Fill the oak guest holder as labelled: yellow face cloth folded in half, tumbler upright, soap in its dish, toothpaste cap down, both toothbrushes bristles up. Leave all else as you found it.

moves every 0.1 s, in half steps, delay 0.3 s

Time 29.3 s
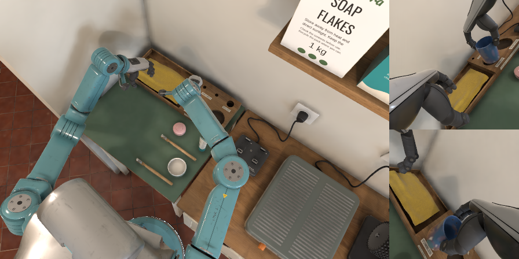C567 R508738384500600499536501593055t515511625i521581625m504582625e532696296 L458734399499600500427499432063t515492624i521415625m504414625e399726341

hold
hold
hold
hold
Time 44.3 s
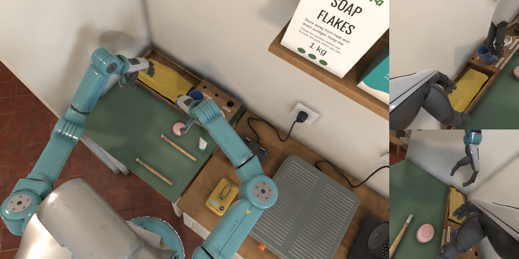C567 R499743363501600500448500586086t515496625i522597626m504598626e552702283 L458734399499600500427499432063t515492624i521415625m504414625e399726341

R492544497501494502500
R498522501
hold
R500500500
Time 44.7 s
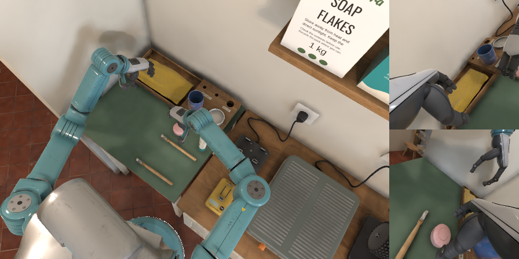C567 R493759362500600500438500578086t515496625i522597626m504598626e550712285 L458734399499600500427499432063t515492624i521415625m504414625e399726341

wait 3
R500506500t500503500i500497500m500496500
R500514500t500509500i500491500
R500526500i500497500m500496500
R500532500t500503500i500497500m500495500
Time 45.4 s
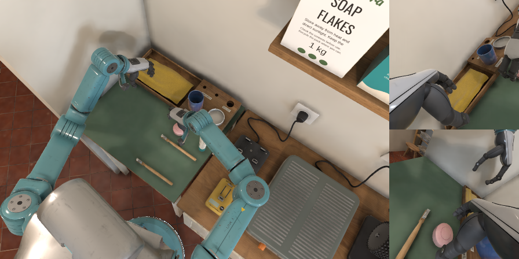C567 R493761362500600500438500578086t515496625i522597626m504598626e549713284 L458734399499600500427499432063t515492624i521415625m504414625e399726341

R500528500499500498500t500502500i500498500m500495500
R500518500
Rt500501500i500501500m499500500
Rt501511500i499494500m500497500
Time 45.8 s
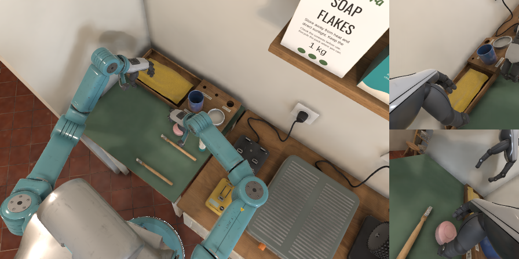C567 R493766362500600500438500578073t515504625i521592626m504593626e549716284 L458734399499600500427499432063t515492624i521415625m504414625e399726341

Rt500499500i500501500m500499500
Rt500508500i500494500m500496500
Rt500499500i500500499
Rt500501499i500498499m500495499
